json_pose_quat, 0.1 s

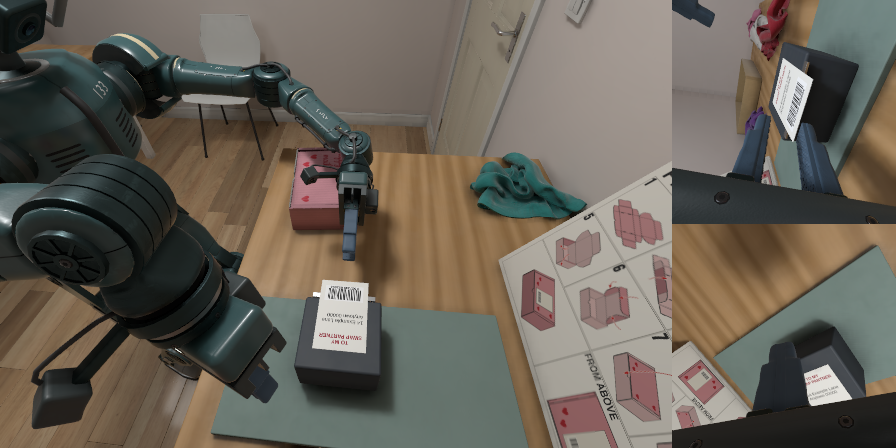R 641 -292 209, 32 -7 -94, -93 18 -33, 0. L 652 -43 118, 23 -94 -27, -7 26 -96, 25. Base. Camera 744 -352 539, -23 63 -74, 94 33 -2
{"right": {"position": [0.641, -0.292, 0.209], "rotation": [0.104, -0.627, 0.761, -0.131], "gripper": 0.000}, "left": {"position": [0.652, -0.043, 0.118], "rotation": [0.069, -0.099, 0.789, -0.602], "gripper": 0.025}, "base": [0.000, 0.000, 0.000]}

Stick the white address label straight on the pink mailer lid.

{"left": {"position": [0.652, -0.046, 0.115]}}
